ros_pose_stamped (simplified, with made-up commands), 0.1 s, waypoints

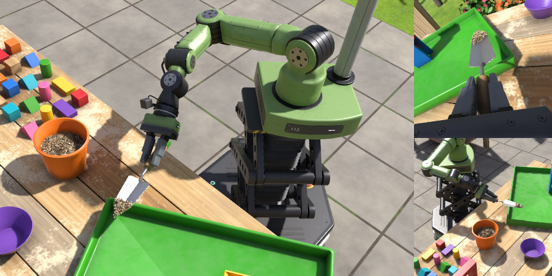R 231 -429 133, 82 -28 -50, -45 -86 -24, 23. Camera 1091 -412 1165, -67 10 -73, 6 99 9
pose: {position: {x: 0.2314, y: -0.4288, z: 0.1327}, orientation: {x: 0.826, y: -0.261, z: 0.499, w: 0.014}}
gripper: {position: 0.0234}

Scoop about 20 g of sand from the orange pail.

pose: {position: {x: 0.2577, y: -0.4100, z: 0.1248}, orientation: {x: 0.827, y: -0.258, z: 0.500, w: 0.012}}
gripper: {position: 0.0000}
